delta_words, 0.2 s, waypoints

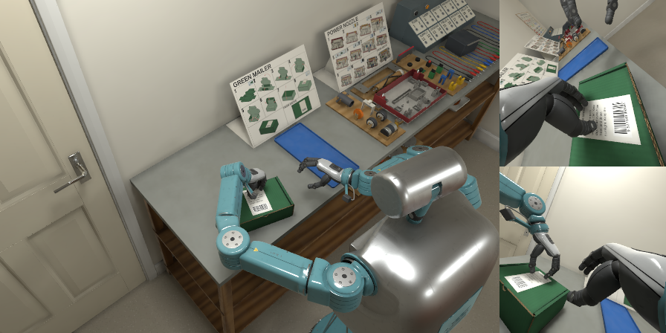R 201 1155 923, -66 74 15, -51 -58 64, 50, tips 15 14 125, 21 79 125, 5 80 125. L 25 1238 925, 0 100 0, -60 0 -80, 34, tips 15 -22 124, 21 -71 125, 4 -71 125. Base. Camera 1336, 0 76 64, 100 0 0

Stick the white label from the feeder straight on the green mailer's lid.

R down 1 open 1t500500500i500500500m500500500 L right 3 down 1 near 10 tipaway 0 open 1t500500500i500500500m500501500 B500500500
